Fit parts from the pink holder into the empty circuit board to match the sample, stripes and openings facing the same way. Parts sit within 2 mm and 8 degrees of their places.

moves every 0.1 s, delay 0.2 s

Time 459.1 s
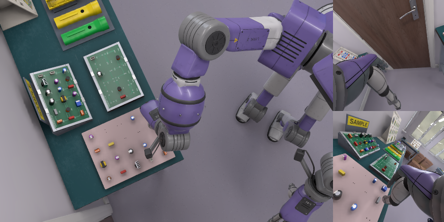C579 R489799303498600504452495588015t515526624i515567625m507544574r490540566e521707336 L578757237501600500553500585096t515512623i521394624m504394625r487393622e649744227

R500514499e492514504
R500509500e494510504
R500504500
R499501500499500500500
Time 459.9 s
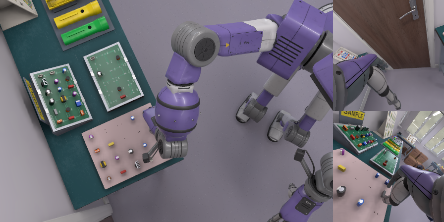C579 R489805301498600504458496590015t515526624i515568625m507544574r490540566e517716334 L578757237501600500553500585096t515512623i521394624m504394625r487393622e649744227

R500505499
R500509499e497508500
R500510499e495512501
R500508500e495511502
R500506500e496509502
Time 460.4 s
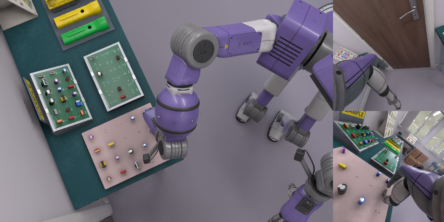C579 R490808300498600504458496590015t515526624i515568625m507544574r490540566e517717334 L578757237501600500553500585096t515512623i521394624m504394625r487393622e649744227

R500503500e497506503
hold
hold
hold
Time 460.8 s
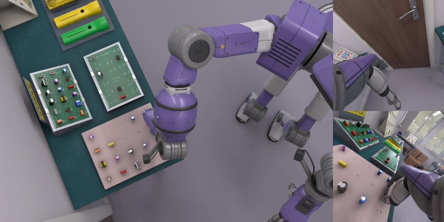C579 R489810300498600504458496590015t515526624i515568625m507544574r490540566e515721335 L578757237501600500553500585096t515512623i521394624m504394625r487393622e649745227

Rt501504500i500496500
hold
Rt500504500i500496500
Rt500504500i500496500
Ri500496500
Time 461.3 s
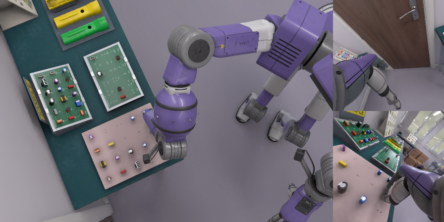C579 R489810300498600504458496590010t515529624i515564625m507544574r490540566e515721335 L578757237501600500553500585096t515512623i521394624m504394625r487393622e649744227

Rt500503500i500497500
Rt500502499i500496499
Rt500506498i501493498m500500497r500500497
R500501500
R500502500t501508498i501493498m500500497r500500497
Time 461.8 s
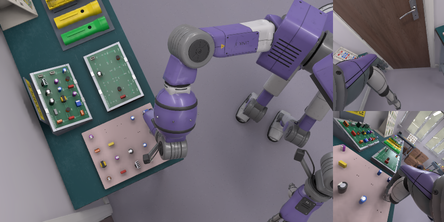C579 R490810300498600504458496590007t515531624i515562626m507544574r490540566e515721335 L578757237501600500553500585096t515512623i521394624m504394625r487393622e649744227

R500499500m500500497r500500497
R500492500m500500497
R498483501m500500497r500500497
R496474503
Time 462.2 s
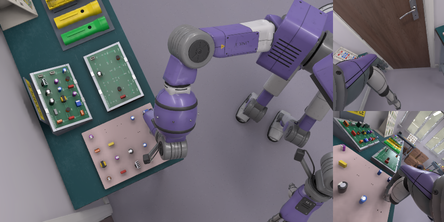C579 R490810300498600504458496590007t515531624i515561625m507544570r490540562e515721335 L578757237501600500553500585096t515512623i521394624m504394625r487393622e649744227

R487475510m500500497r500501498
R472485521
R458495530501501500500
R452500534m500500498r500501499
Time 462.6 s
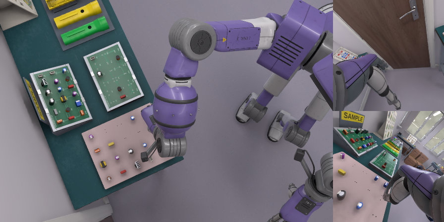C579 R486800303498600503457496590007t515531624i515561625m507544567r490541559e515717342 L578757237501600500553500585096t515512623i521394624m504394625r487393622e649744227

R450500536500501500500
R449500537
R454501533
R463504527
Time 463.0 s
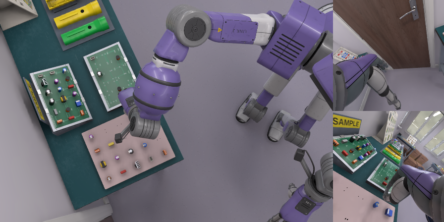C579 R468800316499600504459496591007t515531624i515561625m507544565r490542558e513720349 L578757237501600500553500585096t515512623i521394624m504394625r487393622e649745227

R476508518
R489513508
R497514502500501501500
R499511499
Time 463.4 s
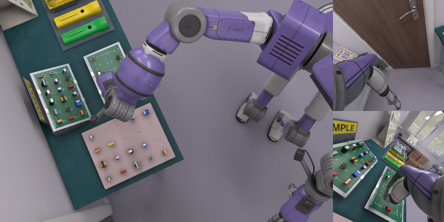C579 R453801327499600504459496591007t515531624i515561625m507544564r490542558e511725353 L578757237501600500553500585096t515512623i521394624m504394625r487393622e649744227

R500506499500500501500
R500503500
R500501500
hold
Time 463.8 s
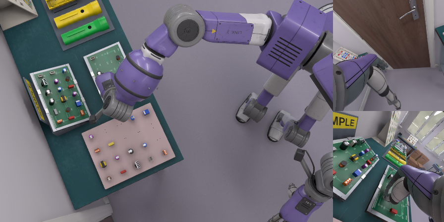C579 R452806328498600504459496591007t515531624i515561625m507544564r490542558e511727352 L578757237501600500553500585096t515512623i521394624m504394625r487393622e649744227

hold
R500502500
R500504500
hold
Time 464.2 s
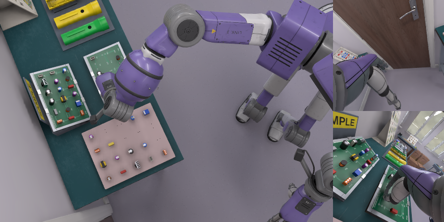C579 R452806328498600504459496591007t515531624i515561625m507544564r490542558e511727352 L578757237501600500553500585096t515512623i521394624m504394625r487393622e649744227

R500501501
R500500500
R501500499
R500501498
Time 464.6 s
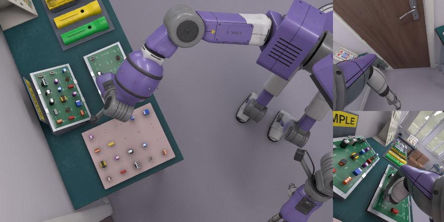C579 R452807328498600504459496591007t515531624i515561625m507544564r490542558e511727351 L578757237501600500553500585096t515512623i521394624m504394625r487393622e649744227

R500502500
hold
hold
hold
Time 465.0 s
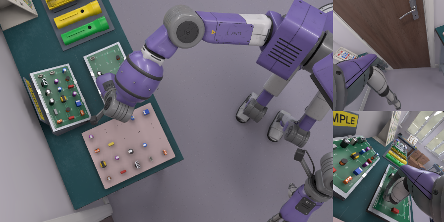C579 R452808328498600504459496591006t515532624i515561625m507544564r490542558e511727351 L578757237501600500553500585096t515512623i521394624m504394625r487393622e649744227

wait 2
R500501500t500503499i500496499
Rt500501500i500499500
Rt500499500i500501500
Rt500498500i500502500
Rt500498500i500502500
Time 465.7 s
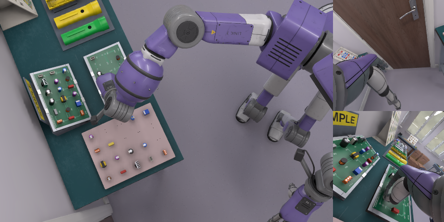C579 R452808328498600504459496591008t515530624i515563626m507544564r490542558e511728351 L578757237501600500553500585096t515512623i521394624m504394625r487393622e649744227

Rt500497500i500503500
R500497500t500499500m500500502r500499502
R500492500t500499500m500499505r500499505
R501484499m500499504r500499506
R504480496r500499505
R515484485m499500502r500499503
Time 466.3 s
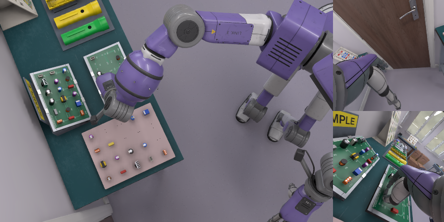C579 R452806328498600504459496591012t515528624i515566626m507544566r490541560e511727352 L578757237501600500553500585096t515512623i521394624m504394625r487393622e649744227

R526492473r500500502
R536497462m500500502
R542500456m500500502
R546500453500499499500m500500502
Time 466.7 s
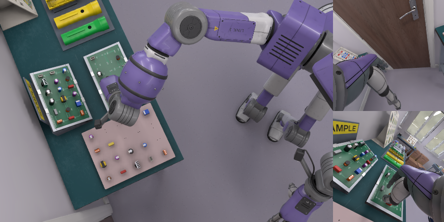C579 R458800322498600504459496591012t515528624i515566626m506543570r490540565e512723351 L578757238501600500553500585096t515512623i521394624m504394625r487393622e649744227

R546500454m500500502
R545500454m500500502
R545500453m500500502e509502466
R545500454500499499500m500501502e509506466
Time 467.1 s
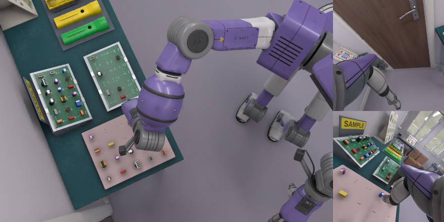C579 R476800303498600504458495591012t515528624i515566626m506543572r490540566e515719339 L578757237501600500553500585096t515512623i521394624m504394625r487393622e649744227

R542501457e509509469
R533505466e506514474
R521511478
R511518489
